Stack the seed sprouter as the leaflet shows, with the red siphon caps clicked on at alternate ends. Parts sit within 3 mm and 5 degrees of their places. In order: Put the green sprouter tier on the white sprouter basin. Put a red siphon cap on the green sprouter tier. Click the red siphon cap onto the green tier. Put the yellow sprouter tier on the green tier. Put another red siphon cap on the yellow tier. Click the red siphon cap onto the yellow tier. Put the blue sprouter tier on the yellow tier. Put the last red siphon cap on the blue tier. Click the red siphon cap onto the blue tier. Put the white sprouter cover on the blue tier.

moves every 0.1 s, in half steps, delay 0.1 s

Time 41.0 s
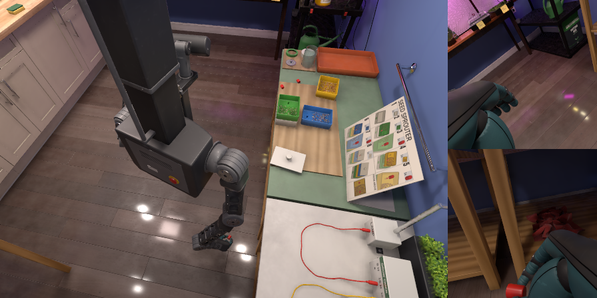C554 R500886360537574556584500445005t515533624i515563625m507543571r490540563e504779358 L390758548508600498455502411096t515524617i521384617m504382619r487382615e363768461

R500460500e497456501 L500458500e501456498
R498460499e496456500 L500460500e501458498
R500456500e502456501 L500456500e500458500
R500456500e502456501 L500458500e500456500
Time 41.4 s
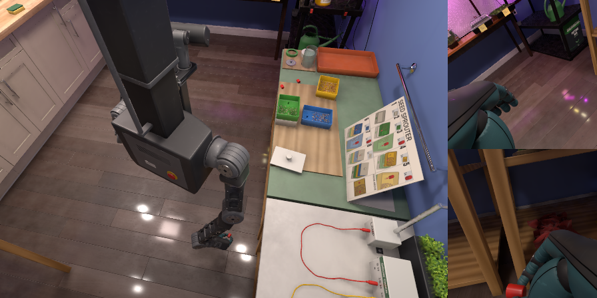C554 R500877360537574556584500445005t515533624i515563625m507543571r490540563e503770358 L390749548508600498455502411096t515524617i521384617m504382619r487382615e363760461

R502456501e503456499 L500456500e500456500
R500458500e497456501 L500458500e501458498
R500458500e497456501 L500456500e501456498
R500456500e502456501 L500454500e500456500
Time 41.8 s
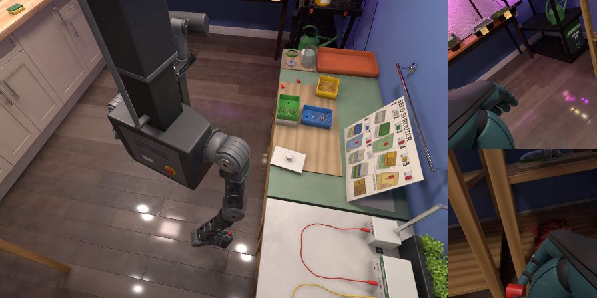C554 R500868360537574556584500445005t515533624i515563625m507543571r490540563e504761358 L390740548508600498455502411096t515524617i521384617m504382619r487382615e363751461

R500456500e503456499 L500456500e500456500
R500458500e500456500 L500458500e500456500
R500458500e498456499 L500458500e500458500
R500458500e500456500 L500458500e500458500
